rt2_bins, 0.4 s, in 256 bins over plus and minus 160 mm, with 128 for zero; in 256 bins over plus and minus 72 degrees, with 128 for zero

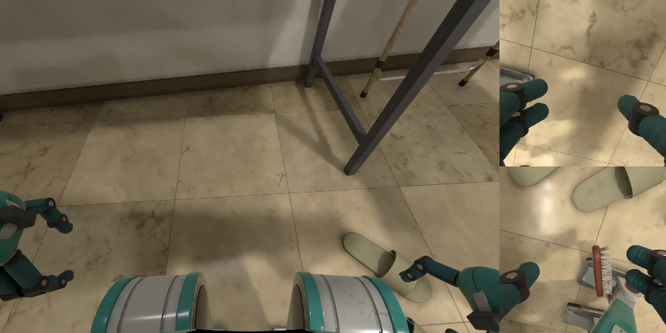R 155 -291 286, 1 11 -99, -93 -37 -5, 75, tips 0 -47 145, 12 45 147, -12 45 147. L 227 290 357, -1 0 -100, 96 29 -1, 60, tips 0 39 146, 12 -38 147, -12 -38 147. Base. Head 0 57. Camera 153 0 709, 54 0 -84, 0 -100 0

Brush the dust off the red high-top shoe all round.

0 113 144 96 138 134 131 160 128 137 127 128 121 128 128 121 128 128 128 128 128 128 128 133 128 128 128 128 128 128 128 128 128 128 128 128 128 128
